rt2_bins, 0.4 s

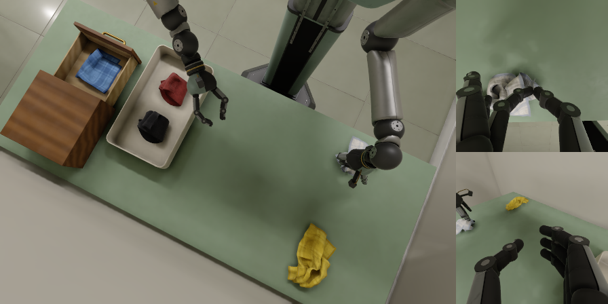R 446 -143 997, 59 71 -38, 77 -64 0, 27, tips 0 -23 145, 23 21 146, 0 22 147, -23 21 146. L 350 341 859, 0 0 -100, -9 -100 0, 0, tips 0 11 145, 23 -89 140, 0 -4 147, -23 -78 145. Base. Camera 622 -5 1783, -12 -6 -99, -46 89 0

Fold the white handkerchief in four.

0 128 128 128 128 128 128 200 128 128 128 128 128 128 128 128 128 128 128 128 128 128 131 128 129 126 255 128 128 128 128 128 128 128 128 128 128 128 128 128 128 128
